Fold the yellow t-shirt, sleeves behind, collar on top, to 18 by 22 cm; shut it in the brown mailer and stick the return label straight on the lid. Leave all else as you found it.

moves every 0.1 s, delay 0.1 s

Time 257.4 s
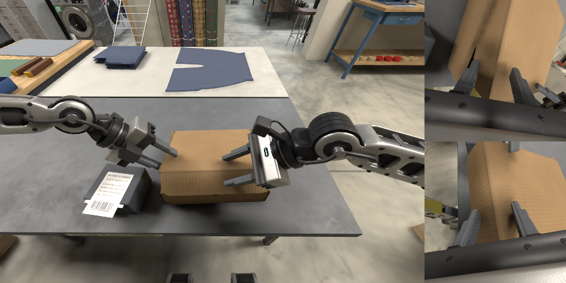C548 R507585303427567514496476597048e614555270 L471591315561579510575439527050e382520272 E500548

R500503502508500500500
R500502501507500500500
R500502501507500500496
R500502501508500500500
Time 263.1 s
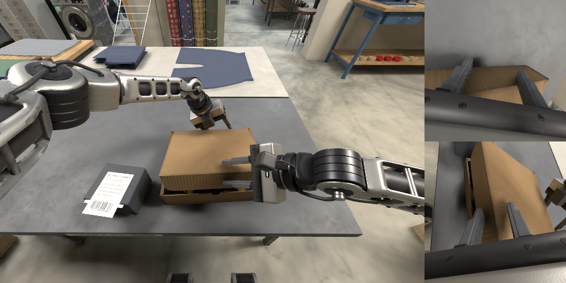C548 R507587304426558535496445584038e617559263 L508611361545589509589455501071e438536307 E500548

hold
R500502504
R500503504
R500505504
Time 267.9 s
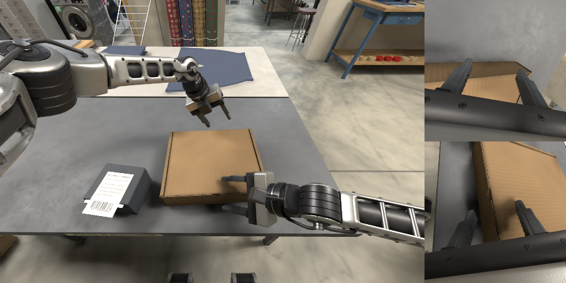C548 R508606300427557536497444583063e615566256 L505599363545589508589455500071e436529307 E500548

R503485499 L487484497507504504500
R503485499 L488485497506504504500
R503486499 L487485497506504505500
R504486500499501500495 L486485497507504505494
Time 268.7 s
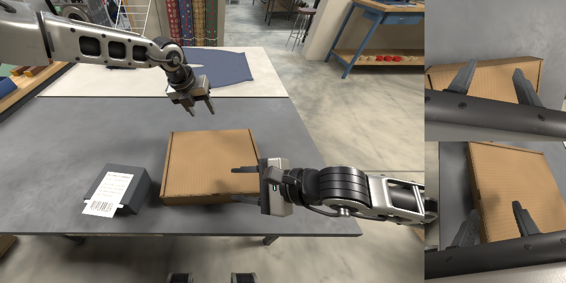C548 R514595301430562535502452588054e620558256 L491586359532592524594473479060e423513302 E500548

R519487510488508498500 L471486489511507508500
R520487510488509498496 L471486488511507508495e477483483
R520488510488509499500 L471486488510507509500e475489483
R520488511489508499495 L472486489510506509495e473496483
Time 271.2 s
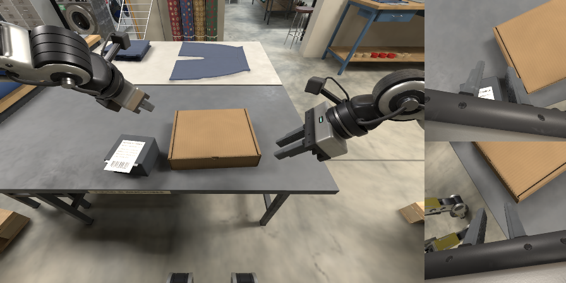C548 R539578314446582520535500594030e624542258 L454567345513578561583525450035e388505275 E500548

B476500500
hold
hold
hold
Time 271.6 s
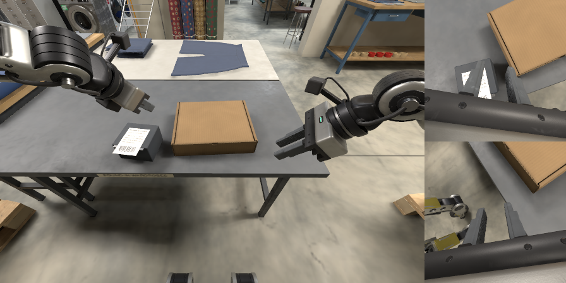C548 R539578314446582520535500594030e624542258 L454567345513578561583525450035e388505276 E500548

hold
hold
hold
hold
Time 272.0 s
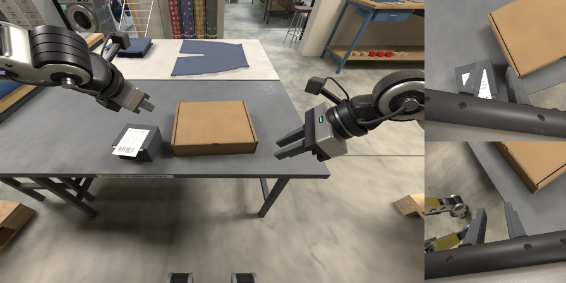C548 R539578314446582520535500594030e624542258 L454567345513578561583525450035e388505275 E500548

L496503495500497493500
L493507491499494485500
L490509489499493482500
L491508489500494482500
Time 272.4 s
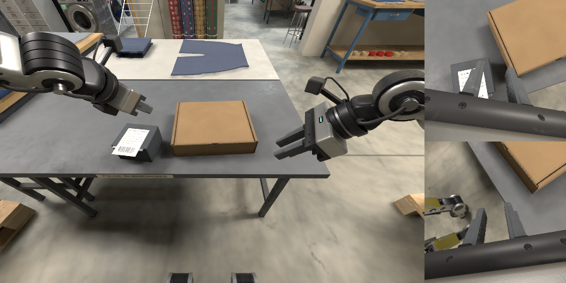C548 R539578314446582520535500594030e624542258 L453568343519577561587516453035e384508271 E500548

L492508489500494482500
L491508489499493482500
L491508490499493482500
L491508490499494482500
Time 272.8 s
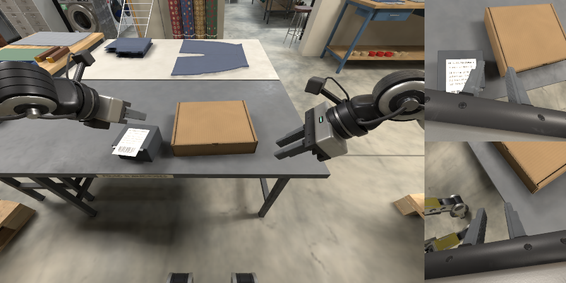C548 R539578314446582520535500594030e624542258 L449572338532571563592491462035e376518260 E500548

L490507489499494482500
L490507489499493483497
L491507490499493483500
L491508490499494482500
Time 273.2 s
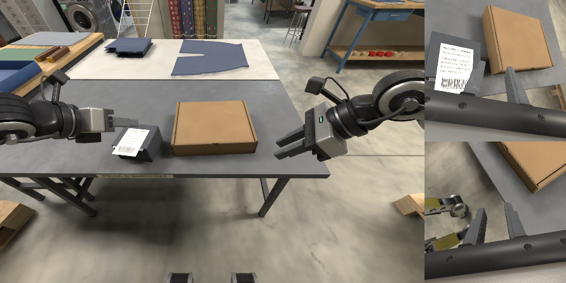C548 R539578314446582520535500594030e624542258 L445575333544561566590466472032e371526247 E500548

L490508490500494482500
L489507490500493483500
L490507490499493483500
L490507489499493482500
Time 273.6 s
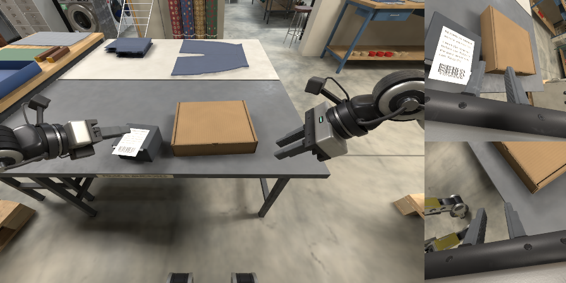C548 R539578314446582520535500594030e624542258 L441578329552549570580443480032e370531236 E500548

L489507490499493482500
L489507490499494482500
L490507490499494482500
L489507490499493482500
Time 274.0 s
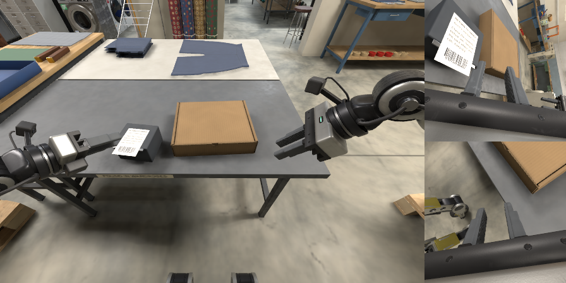C548 R539578314446582520535500594030e624542258 L436581325556536575564424489032e370533228 E500548

L489506490500493483500e500498493
L489507490500494483500e499494499
L488507490499494483500e499494503
L489507491499494482500e498495508
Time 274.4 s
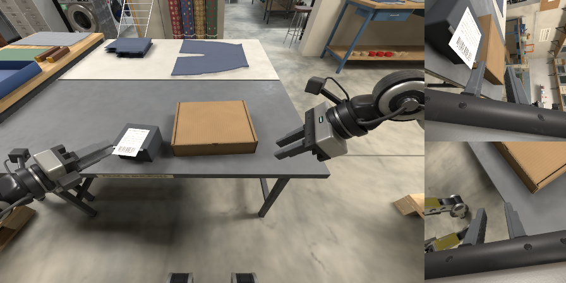C548 R539578314446582520535500594030e624542258 L431584320556521580542410495032e370532224 E500548

L494513497499494484500e499500520
L498520503499495487500
L500523506500495488500
L500524506500495488500e504514536
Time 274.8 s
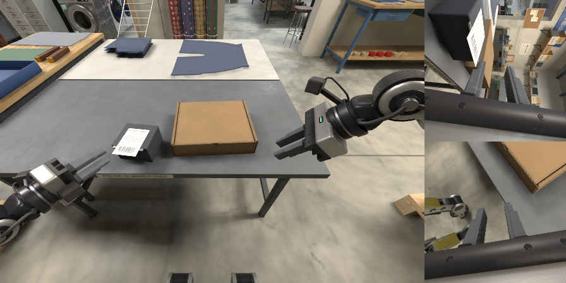C548 R539578314446582520535500594030e624542258 L428590319552510585520402499032e370532232 E500548

L500523506500495488500e505518532
L500522505499495488500e506519526
L501513503500497492500e504513514
Le502506505
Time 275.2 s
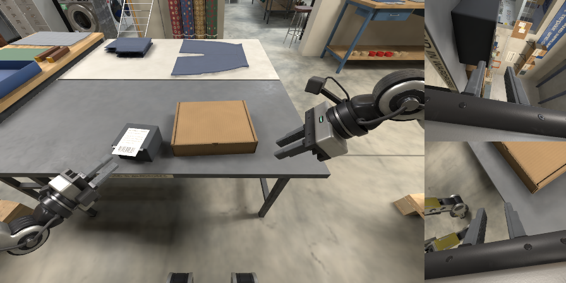C548 R539578314446582520535500594030e624542258 L428599321547501588502400500032e372539246 E500548

L500500500
hold
hold
hold
L500500501
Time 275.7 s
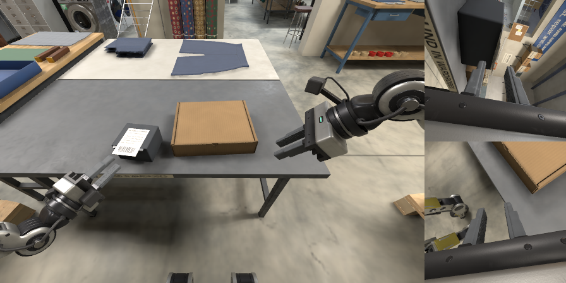C548 R539578314446582520535500594030e624542258 L428601321546500589500400500032e372541247 E500548

hold
hold
hold
L503499507500500500494
L506499514500500500490
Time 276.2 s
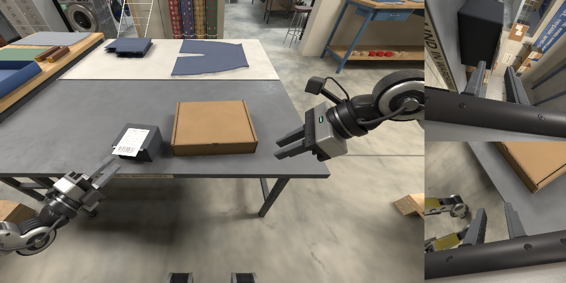C548 R539578314446582520535500594030e624542258 L428601322546500589500400500032e372541247 E500548

L508499517
L508499516499500500497
L506499513
L505500509500500500497
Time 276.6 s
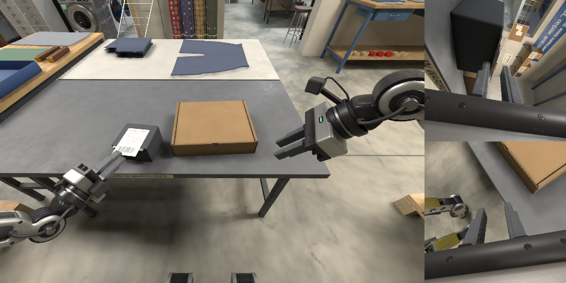C548 R539578314446582520535500594030e624542258 L431600328546500589500400500019e373542251 E500548

L504501508
L504500507
L503500504
hold
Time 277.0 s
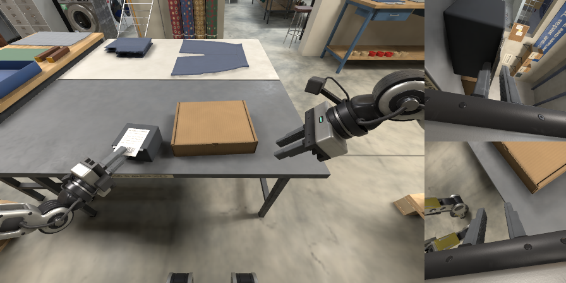C548 R539578314446582520535500594030e624542258 L433600332546500589500400500016e374543254 E500548

hold
L499500500500500500484
hold
hold
